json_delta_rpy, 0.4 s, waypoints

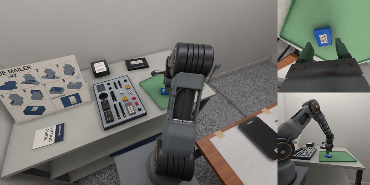R 462 -237 65, 0 0 -100, 92 -40 0, 65. Base. Head -21 50. Camera 11 139 672, 60 -23 -77, -36 -93 0

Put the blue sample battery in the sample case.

{"arm": {"position": {"x": 0.1, "y": -0.1, "z": -36.9}}, "base": {"forward": 0.2, "left": 0.0, "turn_left": 0.0}}
